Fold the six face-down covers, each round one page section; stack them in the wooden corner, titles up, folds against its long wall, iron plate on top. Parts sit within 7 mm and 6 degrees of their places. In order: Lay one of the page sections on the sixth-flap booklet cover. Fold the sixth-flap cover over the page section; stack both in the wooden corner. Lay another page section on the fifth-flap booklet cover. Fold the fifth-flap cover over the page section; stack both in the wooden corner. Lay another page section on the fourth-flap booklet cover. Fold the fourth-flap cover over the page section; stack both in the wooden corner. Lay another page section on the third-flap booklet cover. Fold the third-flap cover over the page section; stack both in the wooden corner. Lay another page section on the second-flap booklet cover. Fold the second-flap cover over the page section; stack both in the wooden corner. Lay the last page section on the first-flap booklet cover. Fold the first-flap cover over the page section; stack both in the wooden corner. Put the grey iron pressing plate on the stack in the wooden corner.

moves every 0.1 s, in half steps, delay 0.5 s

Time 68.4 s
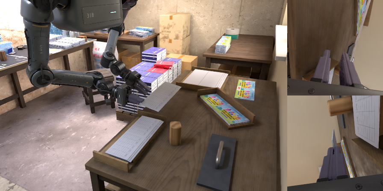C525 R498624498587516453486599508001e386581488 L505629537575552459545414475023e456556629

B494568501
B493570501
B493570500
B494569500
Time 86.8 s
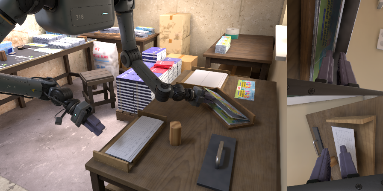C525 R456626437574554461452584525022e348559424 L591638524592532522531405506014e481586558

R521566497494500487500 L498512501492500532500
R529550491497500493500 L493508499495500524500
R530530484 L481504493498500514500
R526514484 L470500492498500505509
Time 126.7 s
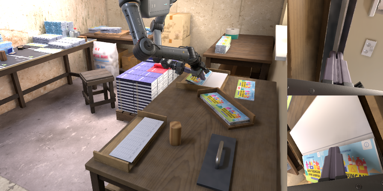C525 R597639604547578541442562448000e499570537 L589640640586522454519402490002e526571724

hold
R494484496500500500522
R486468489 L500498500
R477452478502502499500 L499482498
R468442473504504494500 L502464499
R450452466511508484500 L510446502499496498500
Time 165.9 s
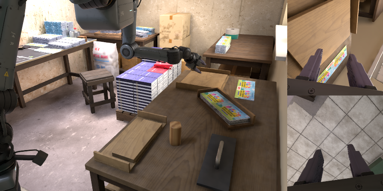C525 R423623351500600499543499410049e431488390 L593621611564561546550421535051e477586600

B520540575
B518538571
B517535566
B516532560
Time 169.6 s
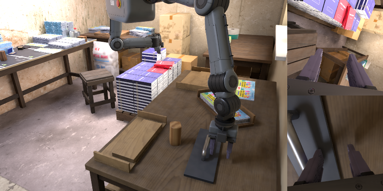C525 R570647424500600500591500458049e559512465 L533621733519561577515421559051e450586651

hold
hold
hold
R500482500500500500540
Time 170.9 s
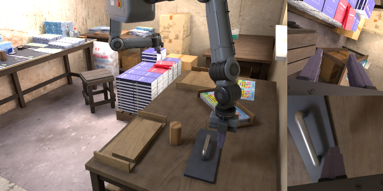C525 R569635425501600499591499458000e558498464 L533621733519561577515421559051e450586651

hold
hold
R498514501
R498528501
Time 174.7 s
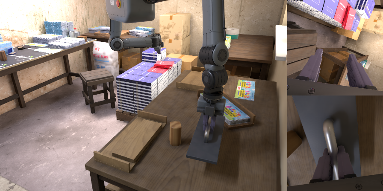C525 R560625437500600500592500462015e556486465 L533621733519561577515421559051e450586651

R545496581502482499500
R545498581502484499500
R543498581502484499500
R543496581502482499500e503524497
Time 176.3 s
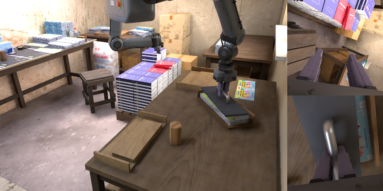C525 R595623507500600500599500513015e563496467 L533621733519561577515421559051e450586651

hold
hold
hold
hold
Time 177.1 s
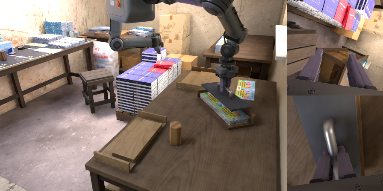C525 R601623519500600501598500521015e566510469 L533621733519561577515421559051e450586651

R504520505
R503514501500498500500
R504510500
R505508502
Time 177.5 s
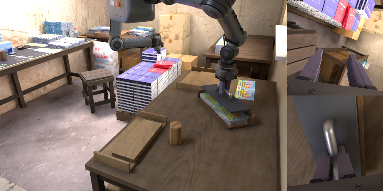C525 R601627519500600501598500522015e567513470 L533621733519561577515421559051e450586651

R503508503
R503512503500500500534
R502506499
R502498499
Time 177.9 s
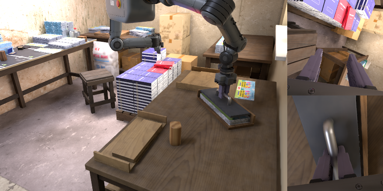C525 R601633520500600500598500522015e567519472 L533621733519561577515421559051e450586651

hold
hold
hold
hold
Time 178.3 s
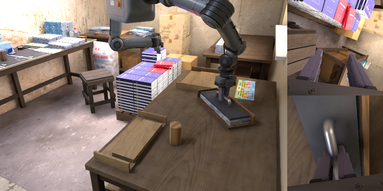C525 R602636521500600500597500522015e568522473 L533621733519561577515421559051e450586651

hold
R500498500
R500484500
R500464500
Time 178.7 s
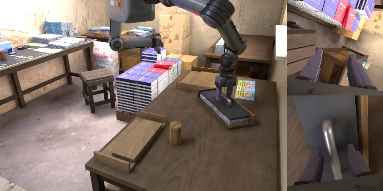C525 R602636521500600500598500522049e568522473 L533621733519561577515421559051e450586651

R500438500
R500420500
R501414497
R500418500
R500436500
R500458500500500500500
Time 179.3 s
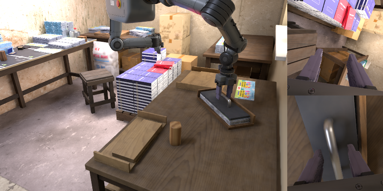C525 R602632521500600500598500522049e568519472 L533621733519561577515421559051e450586651

R498480501
R500494500
hold
R500500500
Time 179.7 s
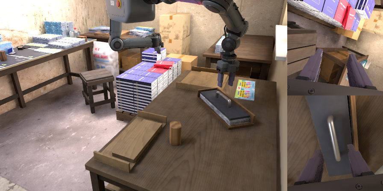C525 R602614521500600500598500522049e566506469 L533621733519561577515421559051e450586651

hold
hold
hold
hold
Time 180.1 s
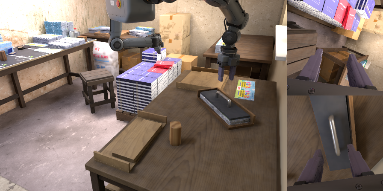C525 R602608520500600500598500522049e565503468 L533621733519561577515421559051e450586651

hold
hold
hold
hold
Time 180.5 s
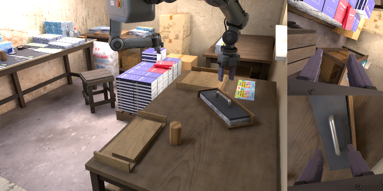C525 R602608520500600500598500522049e565503468 L533621733519561577515421559051e450586651

hold
hold
hold
hold
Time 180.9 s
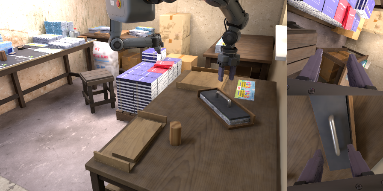C525 R602608520500600500598500522049e565503468 L533621733519561577515421559051e450586651

done
